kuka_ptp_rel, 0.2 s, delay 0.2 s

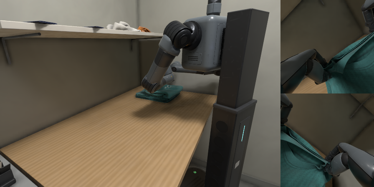R joints 16 35 -29 96 28 -33 12, 658 -171 918, 35 17 -92, 84 39 39, 1, tips 14 36 124, 24 53 125, 6 54 127, -12 44 119. L joints 29 14 -62 88 -28 -90 92, 573 15 915, 34 16 -92, -84 -39 -38, 3, tips 16 -34 124, 24 -54 126, 6 -54 126, -13 -48 121. Torso joints 738. Base. Camera -431 792 1251, 78 -54 -31, -58 -81 -3

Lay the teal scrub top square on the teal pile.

R: PTP_REL {A1 1.85, A2 -0.65, A3 -0.88, A4 -2.39, A5 0.94, A6 -0.98, A7 -0.32}
R: GRIP(0.0)
L: PTP_REL {A1 0.79, A2 0.23, A3 0.35, A4 -1.17, A5 2.54, A6 1.01, A7 -0.03}
L: GRIP(0.0)
SET_torso({t1 1.5})
